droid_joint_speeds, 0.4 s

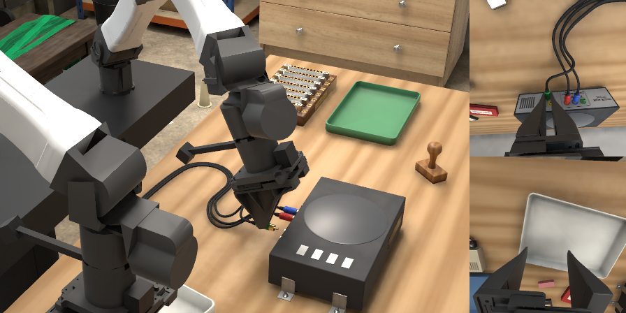R joints -1 30 89 64 90 3, 398 -305 880, -5 1 -100, 7 100 0, 75. L joints 34 45 72 43 103 32, 486 29 852, 42 -1 -91, 1 100 -1, 10. Camera 844 -843 1545, -36 77 -53, 91 42 0

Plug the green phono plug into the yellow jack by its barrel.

[0.00, 0.00, 0.00, 0.00, 0.00, 0.00, 0.00, -0.01, 0.03, -0.04, 0.03, -0.01, -0.01, 1.00]
